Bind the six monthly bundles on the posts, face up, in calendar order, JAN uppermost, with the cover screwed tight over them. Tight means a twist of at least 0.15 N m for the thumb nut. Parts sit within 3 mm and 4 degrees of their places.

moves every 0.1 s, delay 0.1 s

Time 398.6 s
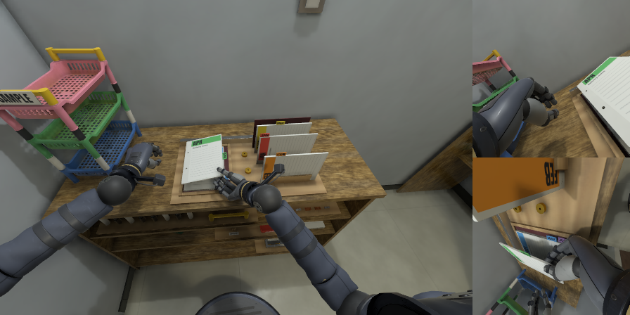C549 R486631351423496564510598519000t516538625i523553625m505552625r488551621l473550609e565633256 L430626363508582556507556417008t515465624i521442626m504442625r488441622l472439609e378598252 E492548

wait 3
R500501499501500500500
R500502499
R500504500501500501500
R501505500
R501506500
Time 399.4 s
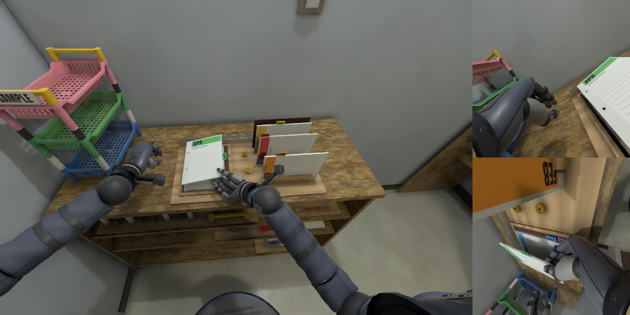C549 R486632351423495563509598520000t516538625i523553625m505552625r488551621l473550609e566633255 L430626363508582556507556417008t515465624i521442626m504442625r488441622l472439609e378598252 E492548

R500506500
R500505500
R500504500
Rt501536481i497481490
hold
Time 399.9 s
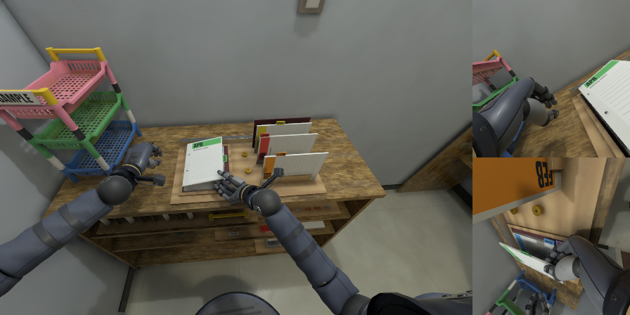C549 R486635351423495564509598520000t516538625i522553625m505552625r488551621l473550610e566633254 L430626363508582556507556417008t515465624i521442626m504442625r488441622l472439609e378598252 E492548

hold
Ri499483492
R500500499501500500500
Ri500484493
Rt503536481i503486495
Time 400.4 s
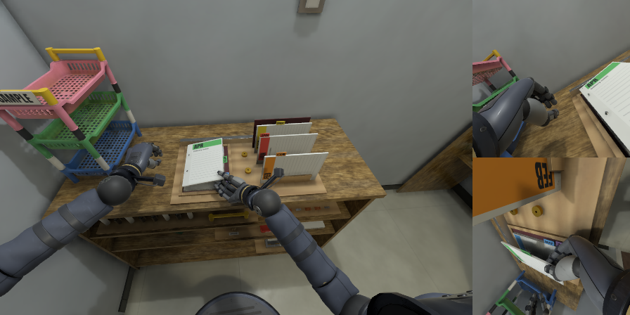C549 R486635351423494564510597520000t514539625i517553625m504553626r488551621l473550609e566633253 L430626363508582556507556417008t515465624i521442626m504442625r488441622l472439609e378598252 E492548

R499499499
R499499499500500500500t502528487i501489496m500494497
Rt499509497i498495498m500497499r500499500
Rt499499500i496500499m500501500r500501500l500501500
Rt499497500i498501499m500502500r500502500l500503500
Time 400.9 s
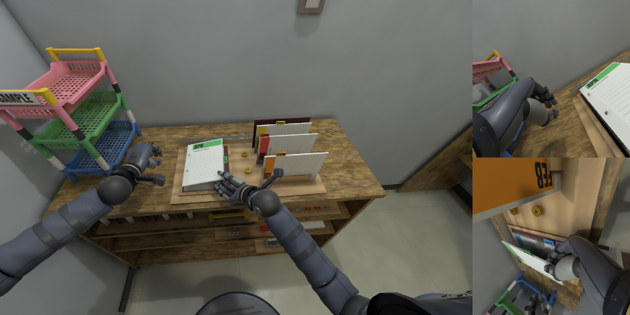C549 R486635351423495564510597520001t515539625i519555626m504554626r488551621l473550609e565633253 L430626363508582556507556417008t515465624i521442626m504442625r488441622l472439609e378598252 E492548

Rt499497500i499503500m500503500r500504500l500504500
Rt499496500i499504500m500504500r500505500l500505500
Rt500494500i501507500m500507500r500509500l500510500
Rt500496499i501507499
Ri503507500r500505501
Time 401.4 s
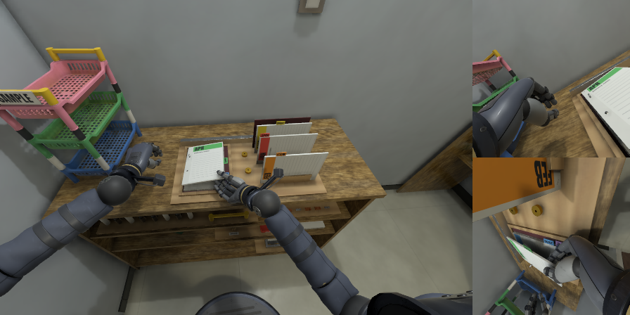C549 R486635351423494564510597520014t514532625i517561625m504560626r488559621l473558609e565633254 L430626363508582556507556417008t515465624i521442626m504442625r488441622l472439609e378598252 E492548

Ri503504500m500503500r500502501l500505500
Ri503501500
Ri501497500m499503499
R500501500499500500500i500496500
R500501500498500498500m499503500
